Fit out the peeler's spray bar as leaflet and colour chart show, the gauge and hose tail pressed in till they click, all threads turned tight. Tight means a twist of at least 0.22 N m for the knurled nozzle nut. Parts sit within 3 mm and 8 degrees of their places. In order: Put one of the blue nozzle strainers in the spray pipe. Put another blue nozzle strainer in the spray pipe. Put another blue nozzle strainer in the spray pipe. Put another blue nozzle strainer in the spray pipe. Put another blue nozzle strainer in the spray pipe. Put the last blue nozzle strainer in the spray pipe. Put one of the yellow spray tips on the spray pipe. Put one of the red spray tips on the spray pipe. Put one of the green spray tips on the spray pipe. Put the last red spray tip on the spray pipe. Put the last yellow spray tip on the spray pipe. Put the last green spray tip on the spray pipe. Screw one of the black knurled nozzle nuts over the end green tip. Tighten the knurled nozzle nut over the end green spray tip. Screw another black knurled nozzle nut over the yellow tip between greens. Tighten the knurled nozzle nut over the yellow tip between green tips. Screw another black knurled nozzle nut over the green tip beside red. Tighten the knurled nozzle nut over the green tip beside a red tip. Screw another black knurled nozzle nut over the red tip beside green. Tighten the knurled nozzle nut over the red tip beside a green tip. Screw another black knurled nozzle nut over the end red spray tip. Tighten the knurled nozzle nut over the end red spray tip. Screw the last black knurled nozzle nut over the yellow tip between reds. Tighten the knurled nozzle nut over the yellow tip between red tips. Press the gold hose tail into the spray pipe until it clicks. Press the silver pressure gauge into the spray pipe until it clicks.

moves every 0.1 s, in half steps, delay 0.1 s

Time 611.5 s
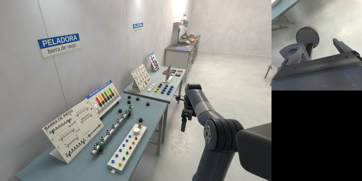C528 R575651419500600499560500580110e567586336

hold
B501498500
B503494501
B506488502
B510481504
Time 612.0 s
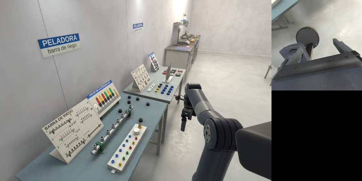C528 R575651420500600499559500580110e567586337

B513475505
B515469505
B518464506
B521458508
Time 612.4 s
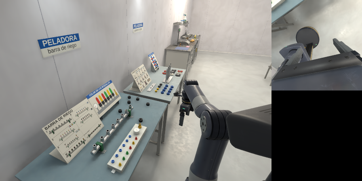C528 R576650433500600499558500581110e569586348

B523454508
B526450509
B528447510
B529443510
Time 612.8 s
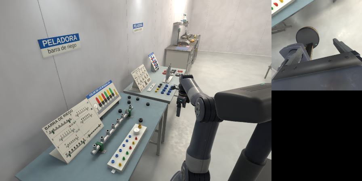C528 R576651456500600499556500583110e572586369

B530440510
B532437512
B533437512
B533435512
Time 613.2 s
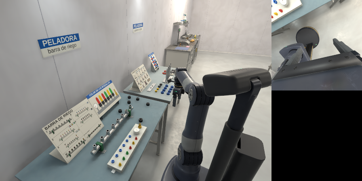C528 R576651489500600499553500585110e575586405

B533435511
B534435512
B533437511
B532437511
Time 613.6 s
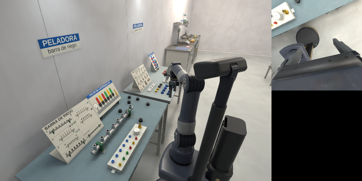C528 R575651516500600499550500586110e576586429

B530440511
B529443511
B527447509
B526450509
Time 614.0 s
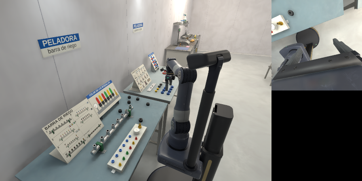C528 R574651544500600499547501588110e578586457

B523455508
B521459507
B518465506
B515470506
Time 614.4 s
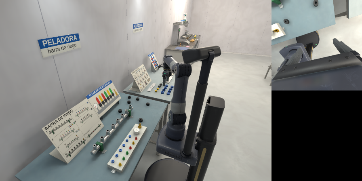C528 R572651565501600499545501589110e578586480

B512476505
B509482503
B506488502
hold
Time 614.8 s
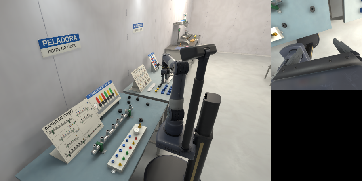C528 R571651576501600499544501590110e577586492

hold
hold
hold
hold
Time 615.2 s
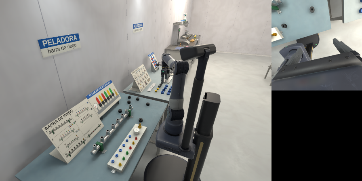C528 R570651576501600499544500590110e577586493

R488508483
R472516464500500500460
R456524444500500500460
R446532429500500500460
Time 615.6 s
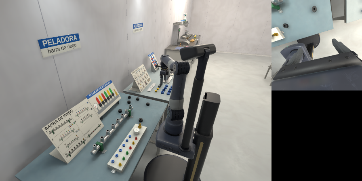C528 R566653571501600499544500590099e578586490

R439534421500500500460
R437536416500500502460
R438536418500500502460
R438536418500500502467
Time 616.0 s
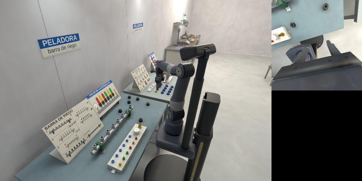C528 R552662552501600500544500590059e582587476

R436536418
R437536420
R436538418
R436536418
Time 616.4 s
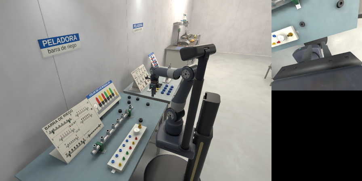C528 R540669536501600500544499590035e588588472

R436536418
R437536416
R438536418
R436538418
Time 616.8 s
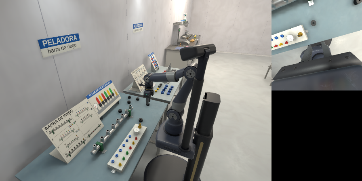C528 R526677519501600501544499590035e593588477

R436538420
R434538417
R436536418
R436536418
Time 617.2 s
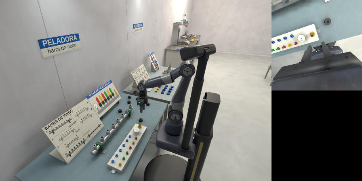C528 R513685501501600501544499590035e586586484

R435538416
R436538418
R437544420
R441552423
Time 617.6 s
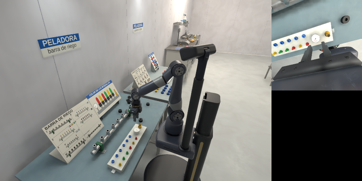C528 R498695482501600501544498590035e565587485

R450568436498500501500
R461580451
R472582470
R484576483
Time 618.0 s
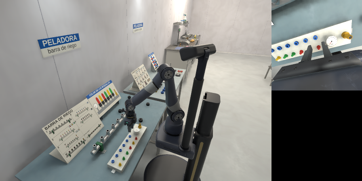C528 R489711470501600501544499590035e546592481

R495552495
R500532500
R500516502
R500510502
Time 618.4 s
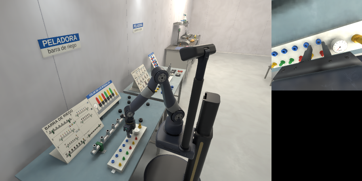C528 R488719470500600500544499590035e540595479

hold
hold
R502500500
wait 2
R501498502
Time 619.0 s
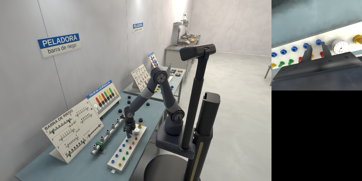C528 R488720470500600500544500590035e539595479

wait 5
R503498503
hold
hold
hold
R501510511
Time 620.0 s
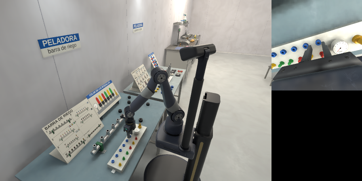C528 R488720470500600500544500590035e539595479

R502520517
R500520515
R501514504
R502508500
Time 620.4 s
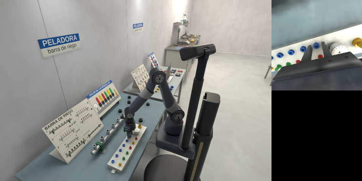C528 R488724472500600500544500590035e537596480

hold
hold
R501498502500500500480
hold
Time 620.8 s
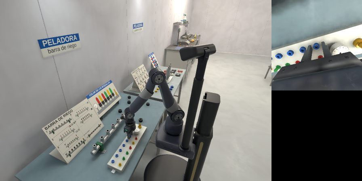C528 R488724472500600500544500590035e536597479

hold
hold
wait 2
R502496500500500500494
R502478500
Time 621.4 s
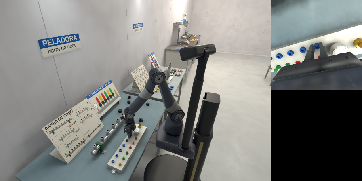C528 R488724472500600500544500590020e536596480

R501456502
R501428504
R500410506
R500400515
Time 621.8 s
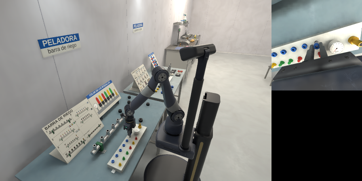C528 R488713473500600500544500590020e547592481

R498398526
R495408544
R491418560500500500500
R489438578
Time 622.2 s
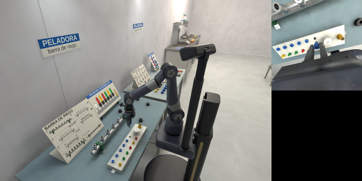C528 R488694478500600500544500590020e557588484

R487456594
R485478601
R484496603
R484510605
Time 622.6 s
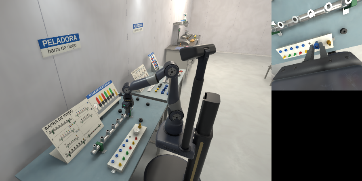C528 R485684496500600499544501590020e560588488

R486520606
R484524603
R485524601
R487526600
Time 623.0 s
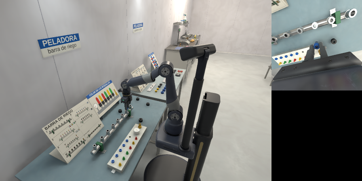C528 R481687519500600499544501590020e552590495

R487526594
R490528572
R494530550
R498528526
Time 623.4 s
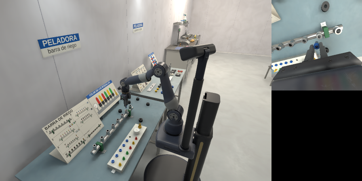C528 R479694539500600499544501590020e543595505

R500522508502500500500
R502514500
R500506498
R500504498
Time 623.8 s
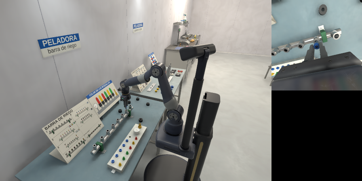C528 R478698541500600500544500590020e542596506

hold
hold
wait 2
R504512499
R505526497
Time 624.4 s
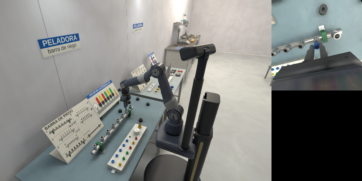C528 R478699541500600500544500590020e541596506

R505534497
R502532499
R502526499
R502518500
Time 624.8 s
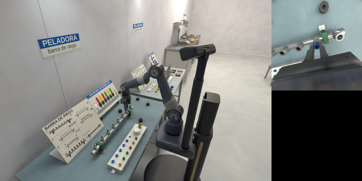C528 R479706540500600500544500590020e538598508

hold
hold
R502500500500500500515
hold
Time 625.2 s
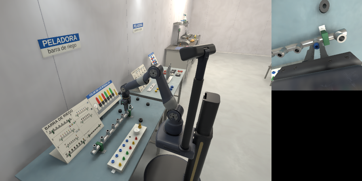C528 R479707540500600500544500590020e538598508

hold
hold
R500496498
R501480496
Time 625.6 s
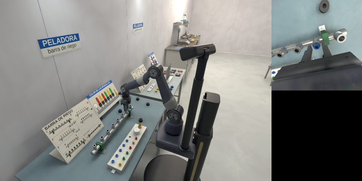C528 R479707541500600500544500590035e538598508

R502466490
R503472470
R505488446
R506498417
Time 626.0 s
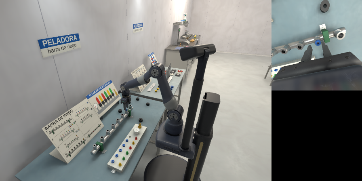C528 R479703538500600500544500590035e540596505

R506504401
R508506393
R509508391
R509508389
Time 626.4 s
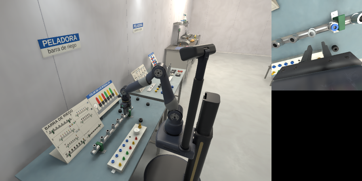C528 R480703518500600501544499590035e544593497

R507508390
R508506393
R509506391
R508506393
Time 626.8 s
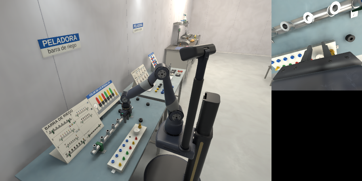C528 R481705494500600501544499590035e545592489

R506508392
R507516399
R507524407
R504540433
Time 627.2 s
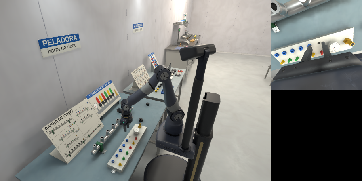C528 R483708468500600501544499590035e543593479

R503550464
R501544486
R500528498
R501516502
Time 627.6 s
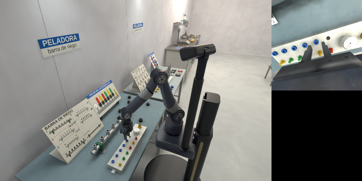C528 R483717461500600501544499590035e538596475

R501508502
R502504500498500500500
hold
hold
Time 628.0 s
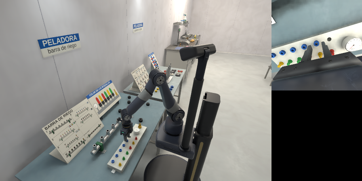C528 R483719461500600500544499590035e536597475

R501500502
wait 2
R500512500
R500524500
R500522500
